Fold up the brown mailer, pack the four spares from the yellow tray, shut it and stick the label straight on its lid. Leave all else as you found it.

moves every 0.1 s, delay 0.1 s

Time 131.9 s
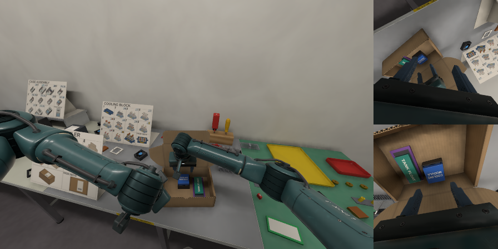C531 R493622353500597526400500500065e560576305 L471599318489581558435450557080e406537305

R500479500e500479500 L500480500e500479500
R500480500e500480500 L500481500e500480500
R500486500e500483499 L500486500e501483501
R500493500e500489499 L500493500e501490501
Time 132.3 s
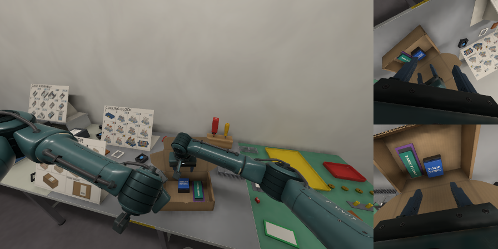C531 R493622353500597526400500500065e560576305 L471599318489581558435450557080e406537305

hold
hold
hold
hold
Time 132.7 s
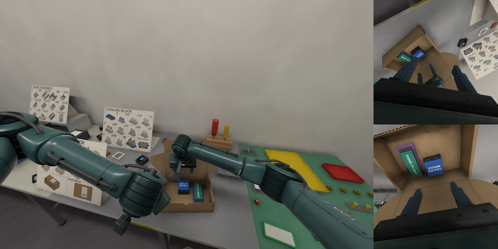C531 R493624353500597526400500500065e560575305 L471600317489581558435450557080e406537305

R503479498497500500460 L495499510495506500460
R506458496495501500460 L491500520491512499460
R507446495494501500460 L488499525489516498460
R507448494494500500460 L488499524489516498461
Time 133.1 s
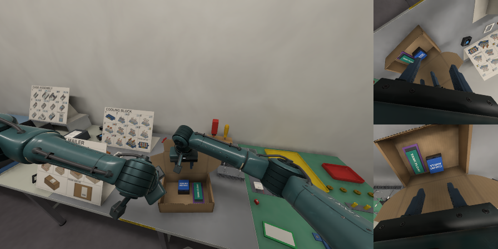C531 R494613352500598522400500501048e561572306 L469601323495586551441456568062e400536301

R508447495493500500460e502471508 L488498525489516498500
R508448497493500500466e504461509 L488499524489516498500
R507450506494501500500e502452509 L487499524489516498500
R506457517494501500500e495453507 L487499523489516498500
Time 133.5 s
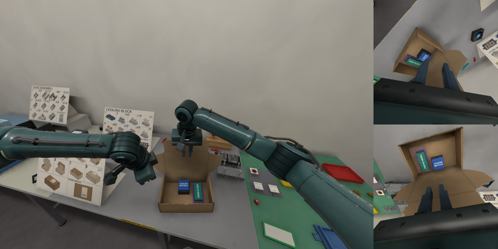C531 R498592351500599513400500500012e562560309 L464601332508593536458470586028e389535293

R504471532e484461505 L487499524490516498500
R502486542e476474503 L487499524490516499500
R501495531 L487499523489516499500
L488499522489516499500
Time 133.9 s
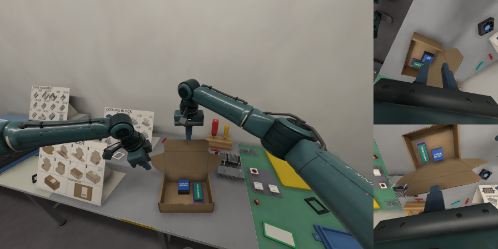C531 R499581364500600508400500501000e557544311 L458600342516597518478485596028e387536291

R501501502 L489500523489516498500
L490501525490515499500
L492505536494510499500
L495509543e528505520
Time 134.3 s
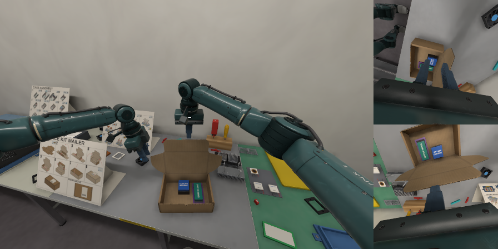C531 R499581365500600509400500501000e555543311 L454600353521598499499501600028e392538296

L497507531e520502513
L499502513e508501505
hold
hold
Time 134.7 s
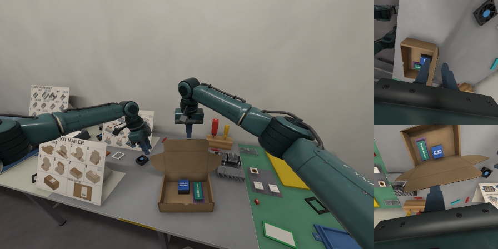C531 R499581365500600509400500501000e554543311 L453602363521598498500502600028e400539302

hold
hold
L500500501
R500500501
hold
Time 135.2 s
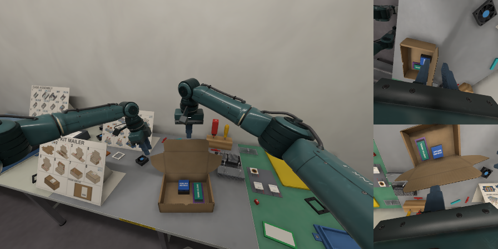C531 R499581365500600509400500501000e555543311 L453602363521598499500501600028e400539301

hold
hold
R499506500
R499512500
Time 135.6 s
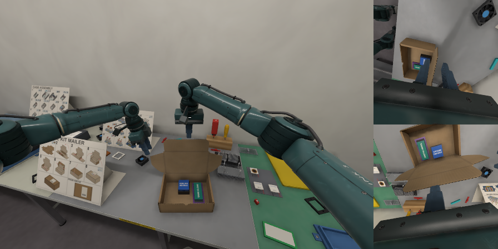C531 R499581365500600509400500501000e554543311 L453602363521598499500501600028e400539302

R499513498
R500507495
R500505492
R500507490
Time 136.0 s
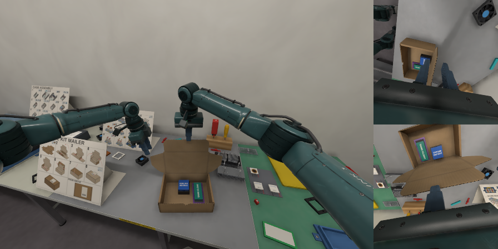C531 R499585364500600509400500501000e555546312 L453602363521598499500501600028e400539302

R500510487
R500514483
R500518474
R500523468501499500500e522515497
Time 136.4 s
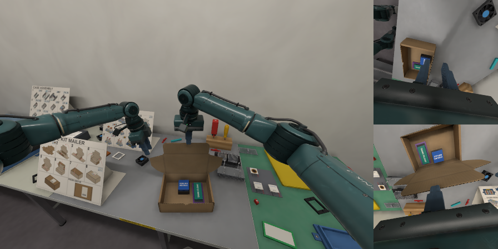C530 R499585359499599510400499501000e559547312 L453602363521598499500501600028e400540302

R500532471504499500500
R500539479506500500500
R499538489508500500500
R499533495509500500500
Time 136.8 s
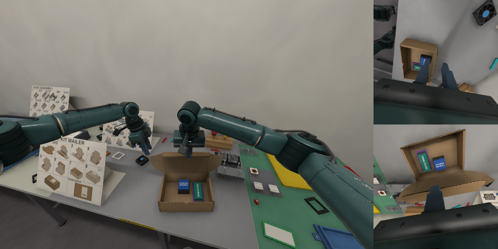C531 R499596347500598518400499501000e567554310 L453603363521598499500501600028e400540302

R499531499509500500500
R500529503509500500500
R500524506508499500500
R500516506505500500500
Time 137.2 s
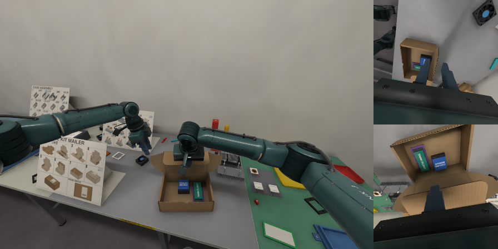C531 R499608348500595532400500500000e571562308 L453602363521598499500501600028e400539302

R500496500499500500500
R500476494493500500500
R500462498491500500500
R502458504491498500500
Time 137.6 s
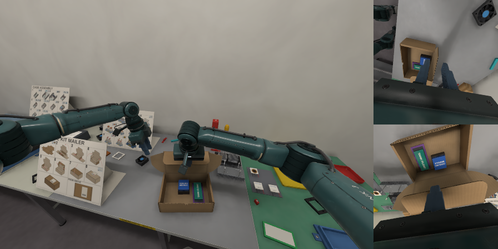C531 R499601347500597526400499501000e570558309 L453602363521598499500501600028e400539302

R510464509494487500500e507477502
R520472511497475500528
R528482511499469500500
R529489510499467501500
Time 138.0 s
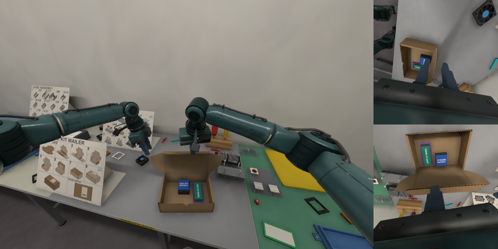C531 R504590350495598520403499477002e573552309 L453603363521598499500501600028e400539302

R531495510499467501500
R532500510499467500500
R532502509499468500500
R533502509499467500500
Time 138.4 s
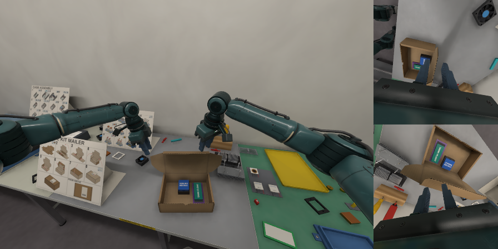C531 R517588355486598514423498436028e584551305 L453602363521598499500501600028e400539302

R534502510500467501500
R532504510500467501500
R530509511499468500500
R528517512499468500500
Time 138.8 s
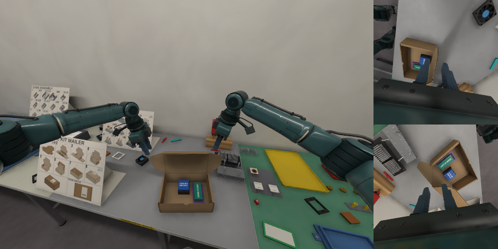C531 R532590359479598504466496406028e592553301 L453602363521598499500501600028e400539302

R524529515499471500500
R519537516500475500500
R510527511500484500500
hold
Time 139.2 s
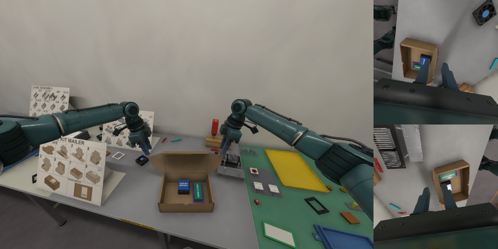C531 R540601364479598496498495400028e590556302 L453603363521598499500501600028e400539301

R500500501501499500500
hold
R500502500 L501502501
R497513500500500500500 L502513502498500500500
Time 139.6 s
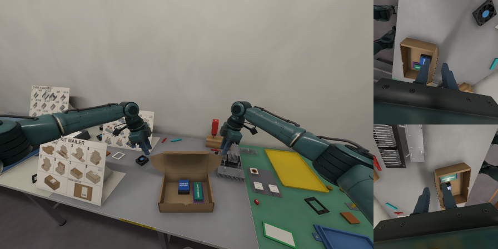C531 R540602365479598496501496400028e589557302 L453602363521598499500501600028e400539302

R493524500500499500500e496508500 L503524503
R492527499e496508500 L504528503498500500500
R494521499500500500472 L504522501499499500472
R497513499500500500500 L503513499
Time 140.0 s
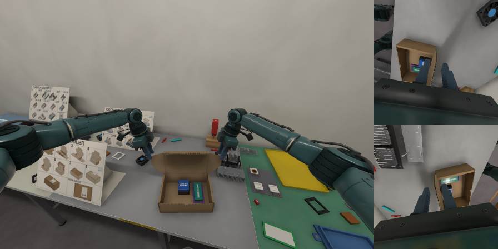C531 R538611365479598496501496400028e588559302 L454612364521598496500504600028e403544303

hold
hold
hold
hold
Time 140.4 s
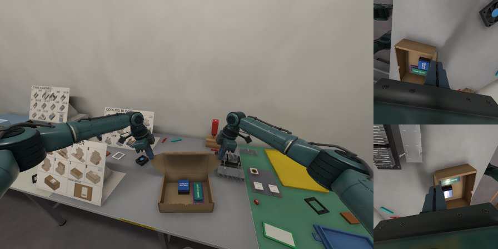C531 R537613365479598496502496400003e587561302 L455614364521598496499504600002e403545304

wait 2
R501500498500502500500 L500500499501499500500
R500500492502513500500 L501500493503489500500
R499500484504525499500 L501500486504477500500
R496500480503533499500 L504500482503468500500
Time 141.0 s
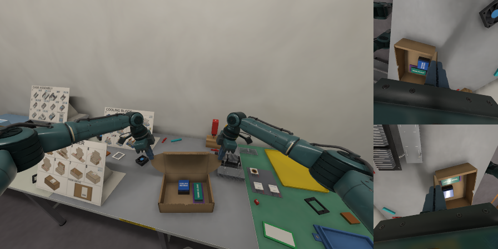C531 R537613364479598498494497400002e590561301 L455614363521598499494503600002e402545302

R494500481501537500500 L506500482501464500500e486489490
R491500482500540500500 L509500482500461499500e492487494
R488500482501540501500 L511500482501459499500
R485501482503541501500 L514501482502458498500
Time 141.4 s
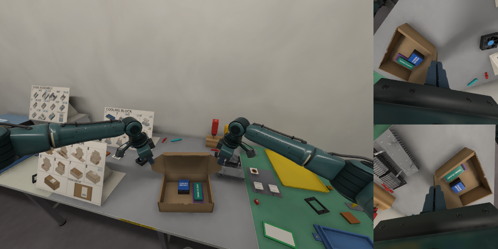C531 R535613356482598512446501416002e598564295 L457614355517598512447499585002e395540298

R483502483504542502500e498505500 L516503483504458498500
R482504485505541503500 L518504485505459497500
R481504487507540504500 L519504486506460496500
R482505487509537505500 L518506487508462494500e513503509
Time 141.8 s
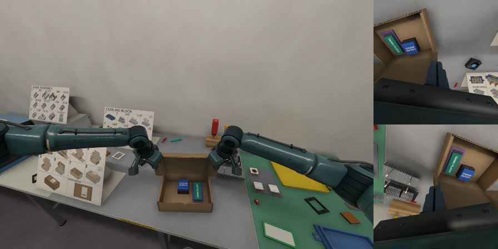C531 R529614349492596526408503460002e597566295 L463614349508596526409496541002e396538299

R484507487511532505500 L516508487511467494500
R489511486516522505500 L511512486515478495500
R494515485520512504500 L505516485519488497500
R497519483524505502500 L502520483523495498500
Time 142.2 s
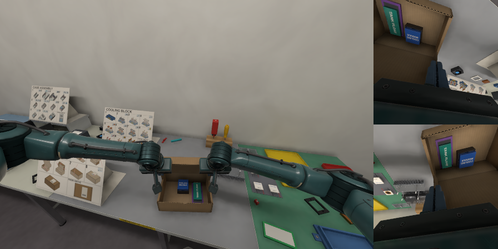C531 R523617344501590543400499504002e593573294 L470618343499590544400500496002e401542303

R499523482527502501500 L500524482526498499500e508533502
R500526484528500501500 L500527484528499500500e514540503
R500527487528500501500 L500527488528499500500
R500529489529500500500e496528480 L500529491529499500500e516557493
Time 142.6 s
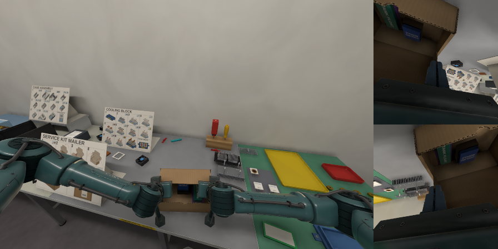C531 R522627336502564577400495507002e595586285 L470628335498564577400505493002e406560304

R500526491525499500500 L500526494525500500500e510557485
R500508497506498499500 L498507498507501502500e493525487
R502487504486497498500 L498485504487502503500e481484497
R503477508477496496500 L498474508477504504500e477460503
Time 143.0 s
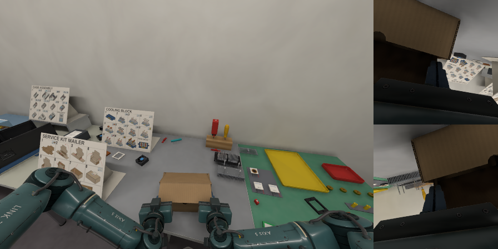C531 R522633334502547588400495505002e595589283 L470635333498547588400505496002e405570300

R503479508479495496512 L497477509479505504512e481461502
R502487505488497498500 L498486506487503502500e490475501
L500494502
R501500500500500500500
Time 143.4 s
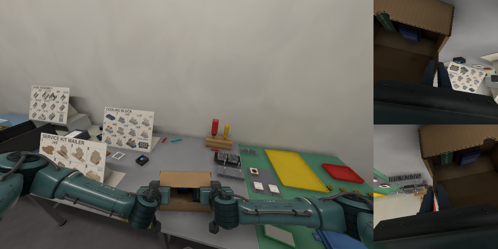C531 R523626336500567575400500501014e598581286 L469627336500567575400500500014e400559300

R500498499 L501498498
R500490490 L500490489
R503484480500500500516 L498484479499502501540
R520494475 L484491474494510502540
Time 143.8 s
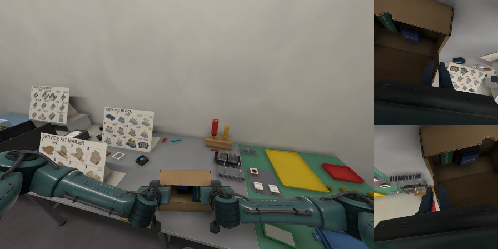C531 R523625334500567574400499500014e598581286 L469626334500567574400500500014e400559300

R537509477499499499500 L471502475489519504540e455473470
R539514485495495496500 L473499482485525505540e455461466
R529510494490489493500 L486489492483527505540
R519506501486485490500 L496479501482527505540
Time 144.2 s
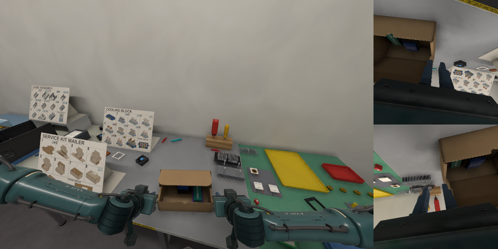C531 R535626326499569572400502497030e609577278 L460623324512577563403497523020e386549291

R514504503484484488500 L500474506483527505540e489465485
R511502505484483488500 L501471507484526505540e495475490
R510501505484483489500 L500472507484525504540e498486495
R511500506483482488500 L503474507484526505540e505490505
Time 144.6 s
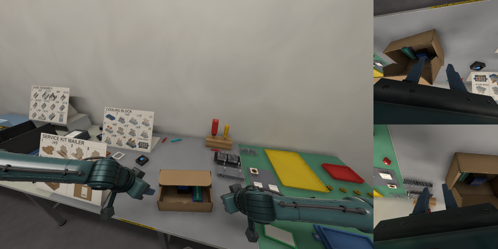C531 R541627327497583556405514473030e615567277 L459614326525590535418500558056e380534284

R512499507483482487500 L505477506483528505540
R509499505487486491500 L514482507482529505536
R504500502493493496500 L523487511482528505500
L535496512483527505500
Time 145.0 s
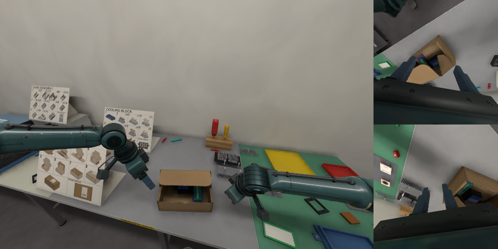C531 R546627329499594535417519447030e614560281 L463603329525597498450515585096e390530293

L542506513485524504500
L546514514487522504500
L546516515488520504500e573517531
L544514514489519504500
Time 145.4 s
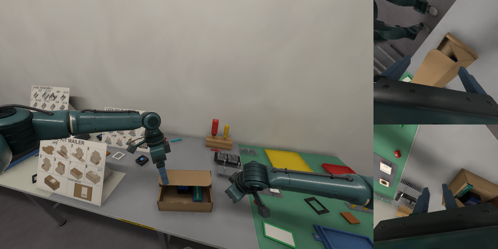C531 R546627329500594534418519446030e614560281 L478605334515595473476530592110e410535306

L540513514490517503500
L534511512492515503500
R500500500 L520507507495509502500
L507503503
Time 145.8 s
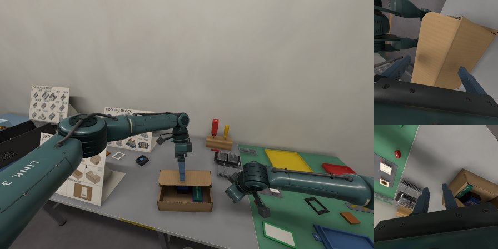C531 R546627329500594534418519446030e614560281 L495610339502590455498545590110e441543313

hold
hold
hold
hold
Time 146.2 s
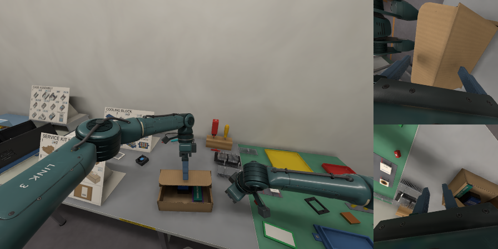C531 R546627329500594534418519446030e614560281 L497611340500589454500546589110e445545313

hold
R500500499
hold
hold
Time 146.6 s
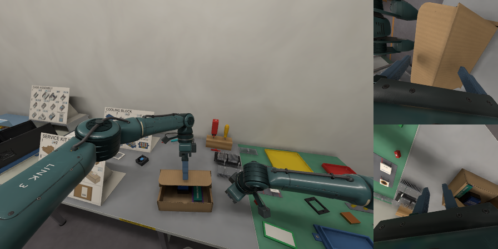C531 R546627329500594534418519446030e614560281 L496611340500589454500546589110e445545313

hold
L499510495506502500488
L499520489513503500500
L499525485519503500500e470487499
L500524484523501499500e472482498
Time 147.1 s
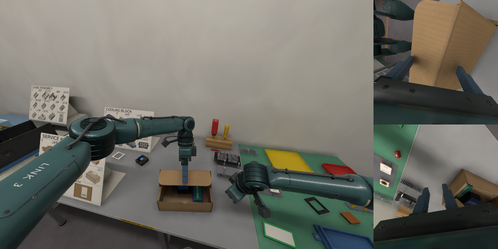C531 R546627329500594534418519446030e614560281 L496616337499594465502535594098e437542313

L500524487525500499500e480483498
L500521491524500499494e489484498
L501516497523500499500
L501512501522500499489
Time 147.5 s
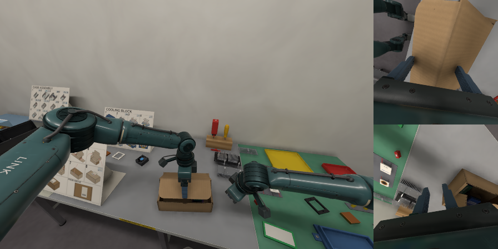C531 R546627329500594534418519446030e614560281 L496624333500600496503504600092e432537312

L501508505520500499500
L500506506518500500486
L500505507517500500500
L500504506515500500490
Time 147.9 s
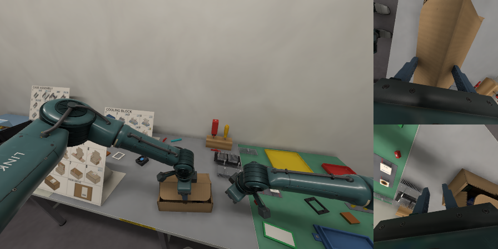C531 R546627329500594534418519446030e614560281 L496629335501596529503471596071e434532312

L500503506512500500490
L500503503509500500490
L500503502e499507501
L500502500501500500500e498504500
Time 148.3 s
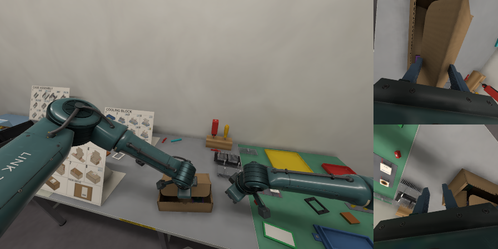C531 R546627329500594534418519446030e614560281 L496629337501590543503457590057e436533312

Re500498501 Le499502500
hold
hold
hold
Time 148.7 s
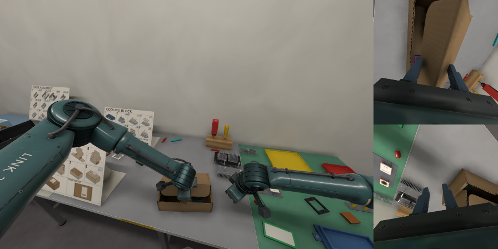C531 R546627329500594534418519446030e614559281 L496629337501590544503456590057e436534312

L500506499504500500500
L500512497508500500500
L499515496508500500500
L499514496505500500500e501521501
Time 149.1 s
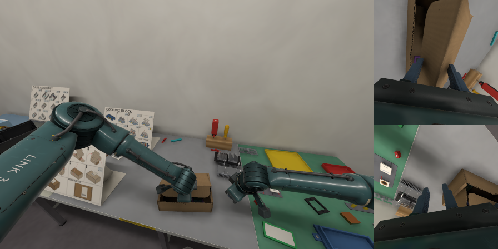C531 R546627329500594534418519446030e614559282 L496632336502586551503449586057e437537313

L500514494496500500500e491519501
L499513492486500500511
L499512492481500501500
L499515492480500501500
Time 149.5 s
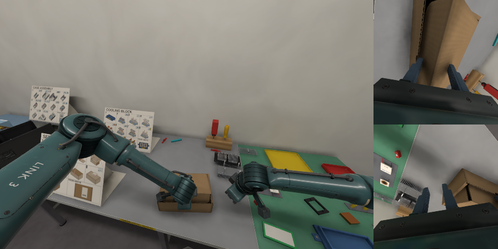C531 R546628329500594534418519446030e614560281 L496637333502589546503454589062e435543313

L500513494481500500500
L501512496484500500500
L501510498488500500500
L501508499491500500500
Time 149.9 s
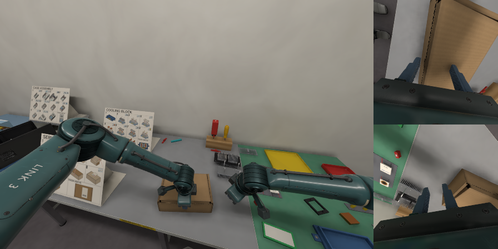C531 R546628329500594534418519446030e614560281 L496642331501598522503478597068e434545313

L500505499
hold
hold
L500479500
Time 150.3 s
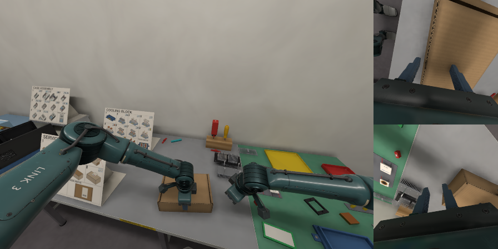C531 R546628329500594534418519446030e614560281 L496644331501599515503485599068e434547313

L498455500499500500460
L492442503501500500460e480461496
L484444504503500500460e475462493
L472452509506500500468e467466489
